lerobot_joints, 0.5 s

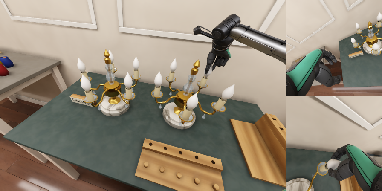R joints 106 66 -87 85 58 -91 76, 577 -478 252, -1 3 -100, 50 -87 -3, 27, tips 15 25 124, 23 68 125, 6 68 125, -10 41 58, -21 41 53. L joints 124 61 -74 85 90 -93 14, 535 326 463, 0 0 -100, -98 21 0, 43, tips 15 -18 124, 24 -76 125, 6 -76 125, -10 -40 66, -21 -39 59. Torso joints 218. Base. Head -14 32. Camera 155 -22 516, 73 -21 -65, -24 -97 4
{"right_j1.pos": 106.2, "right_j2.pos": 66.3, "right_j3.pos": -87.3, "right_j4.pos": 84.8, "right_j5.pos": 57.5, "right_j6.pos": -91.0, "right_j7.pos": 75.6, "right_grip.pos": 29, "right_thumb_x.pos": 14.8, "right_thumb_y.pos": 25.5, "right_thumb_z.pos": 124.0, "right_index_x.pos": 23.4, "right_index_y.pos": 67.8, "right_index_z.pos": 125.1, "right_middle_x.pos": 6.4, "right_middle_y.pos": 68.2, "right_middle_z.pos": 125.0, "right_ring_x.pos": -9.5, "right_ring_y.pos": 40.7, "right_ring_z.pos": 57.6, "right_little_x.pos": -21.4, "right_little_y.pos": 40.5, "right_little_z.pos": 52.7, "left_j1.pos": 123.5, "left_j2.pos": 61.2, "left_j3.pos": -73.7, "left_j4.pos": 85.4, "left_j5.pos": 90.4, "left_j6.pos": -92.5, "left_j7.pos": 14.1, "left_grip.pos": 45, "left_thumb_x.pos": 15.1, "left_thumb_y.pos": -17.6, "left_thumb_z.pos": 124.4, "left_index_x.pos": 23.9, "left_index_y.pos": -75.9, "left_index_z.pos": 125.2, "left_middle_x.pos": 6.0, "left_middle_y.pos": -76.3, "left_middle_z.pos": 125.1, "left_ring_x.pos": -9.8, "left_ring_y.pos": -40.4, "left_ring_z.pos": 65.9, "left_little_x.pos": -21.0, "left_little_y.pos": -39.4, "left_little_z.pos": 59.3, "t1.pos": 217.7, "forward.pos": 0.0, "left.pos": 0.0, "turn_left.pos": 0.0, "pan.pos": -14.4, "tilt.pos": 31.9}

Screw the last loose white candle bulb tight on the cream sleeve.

{"right_j1.pos": 105.8, "right_j2.pos": 63.1, "right_j3.pos": -87.2, "right_j4.pos": 81.7, "right_j5.pos": 56.2, "right_j6.pos": -96.0, "right_j7.pos": 81.9, "right_grip.pos": 13, "right_thumb_x.pos": 15.5, "right_thumb_y.pos": 35.5, "right_thumb_z.pos": 122.0, "right_index_x.pos": 23.4, "right_index_y.pos": 63.8, "right_index_z.pos": 124.1, "right_middle_x.pos": 6.3, "right_middle_y.pos": 63.3, "right_middle_z.pos": 123.5, "right_ring_x.pos": -10.5, "right_ring_y.pos": 41.7, "right_ring_z.pos": 56.6, "right_little_x.pos": -21.4, "right_little_y.pos": 41.5, "right_little_z.pos": 50.7, "left_j1.pos": 123.5, "left_j2.pos": 61.2, "left_j3.pos": -73.7, "left_j4.pos": 85.3, "left_j5.pos": 90.4, "left_j6.pos": -92.5, "left_j7.pos": 14.1, "left_grip.pos": 45, "left_thumb_x.pos": 15.1, "left_thumb_y.pos": -17.8, "left_thumb_z.pos": 124.4, "left_index_x.pos": 23.8, "left_index_y.pos": -75.5, "left_index_z.pos": 125.1, "left_middle_x.pos": 5.6, "left_middle_y.pos": -76.4, "left_middle_z.pos": 125.1, "left_ring_x.pos": -9.9, "left_ring_y.pos": -40.4, "left_ring_z.pos": 65.7, "left_little_x.pos": -21.6, "left_little_y.pos": -39.3, "left_little_z.pos": 59.4, "t1.pos": 217.6, "forward.pos": 0.0, "left.pos": -0.2, "turn_left.pos": 0.0, "pan.pos": -14.3, "tilt.pos": 31.9}
